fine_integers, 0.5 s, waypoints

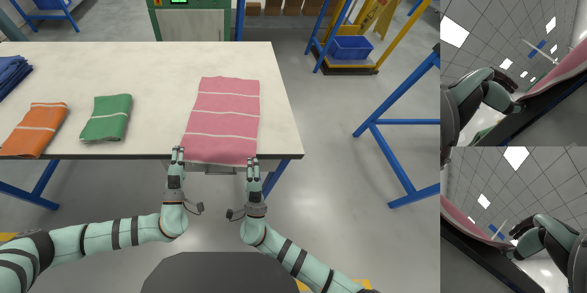R 433 -92 808, 100 0 -4, 4 0 100, 31, tips 13 17 105, 18 61 105, 3 61 105. L 463 121 813, 95 0 -31, -31 0 -95, 31, tips 13 -17 104, 17 -61 105, 3 -61 105. Base. Head 0 46. Camera 164 0 1307, 56 0 -83, 0 -100 0
43307,-9187,80830,12376,12354,11899,3088,1295,1749,10467,1766,6060,10535,316,6135,10510,46256,12072,81310,-14427,14368,-10422,3123,1265,-1713,10418,1750,-6142,10498,327,-6050,10541,0,0,0,-2,7983

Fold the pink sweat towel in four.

43707,-9187,80230,12399,12377,11891,1390,1304,2616,10473,1764,5119,10540,317,5186,10513,46256,12072,80710,-14432,14374,-10420,1804,1274,-2315,10422,1747,-5408,10500,329,-5107,10546,-39,20,1,-2,7962
